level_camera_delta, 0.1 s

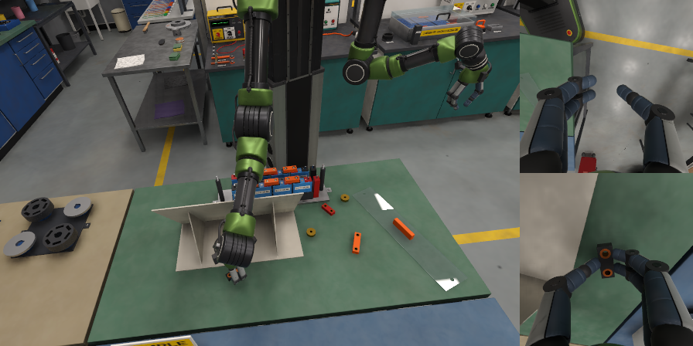R -139 815 432, 0 100 1, 53 1 -85, 15, tips 0 -16 144, 12 15 146, -12 16 146. L 691 593 940, 0 100 0, 99 0 16, 29, tips 0 24 145, 12 -22 146, -12 -22 146. Base. Camera 859, -5 69 73, 100 7 0

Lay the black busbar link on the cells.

R529457497502476500486t500514495i500488495m500488496 L500500500500500500500t500500500i500500500m500500500 B500500500
